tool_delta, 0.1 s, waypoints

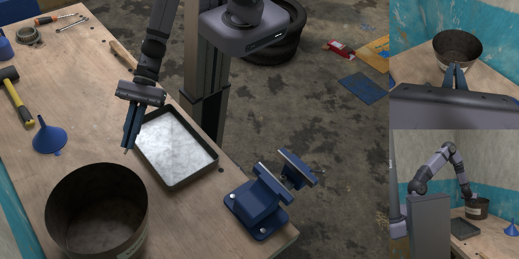R -159 755 580, -23 57 -79, -96 0 28, 7. Camera 956, 2 76 64, 100 -3 0

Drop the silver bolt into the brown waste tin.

R524502517504499497493
